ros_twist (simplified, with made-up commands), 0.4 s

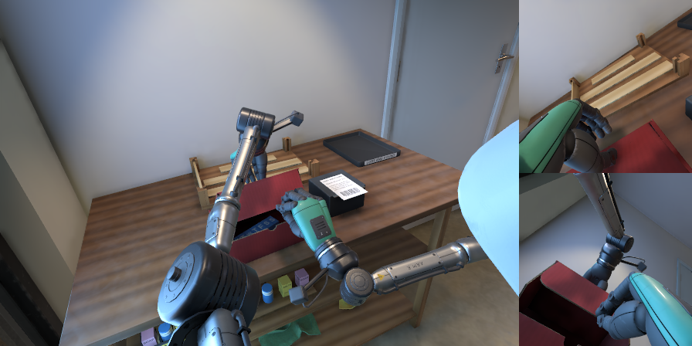R 592 13 130, 96 12 -26, 26 1 96, 0, tips 13 40 124, 21 47 125, 5 50 125, -12 57 121, -27 49 109. L 728 15 133, 1 -9 -100, -100 -4 0, 23, tips 14 -28 124, 21 -66 126, 4 -66 125, -12 -66 121, -27 -69 109. Base. Camera 108 218 507, 83 -28 -48, -36 -93 -10

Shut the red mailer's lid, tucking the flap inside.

right_twist: {linear: {x: 0.016, y: 0.002, z: -0.032}, angular: {x: 0.00, y: 0.16, z: 0.00}}
right_gripper: {position: 0.000}
right_thumb: {thumb_x: 0.000, thumb_y: -0.001, thumb_z: 0.001}
right_index: {index_x: 0.000, index_y: 0.000, index_z: 0.003}
right_middle: {middle_x: 0.002, middle_y: 0.000, middle_z: 0.001}
right_ring: {ring_x: 0.000, ring_y: 0.000, ring_z: 0.000}
right_little: {little_x: 0.000, little_y: 0.000, little_z: 0.000}
left_twist: {linear: {x: -0.018, y: 0.000, z: -0.017}, angular: {x: 0.00, y: 0.00, z: 0.00}}
left_gripper: {position: 0.024}
left_thumb: {thumb_x: 0.000, thumb_y: 0.000, thumb_z: 0.000}
left_index: {index_x: 0.000, index_y: 0.000, index_z: 0.000}
left_middle: {middle_x: 0.000, middle_y: 0.000, middle_z: 0.000}
left_ring: {ring_x: 0.000, ring_y: 0.000, ring_z: 0.000}
left_little: {little_x: 0.000, little_y: 0.000, little_z: 0.000}
cmd_vel: {linear: {x: 0.000, y: 0.000}, angular: {z: 0.000}}
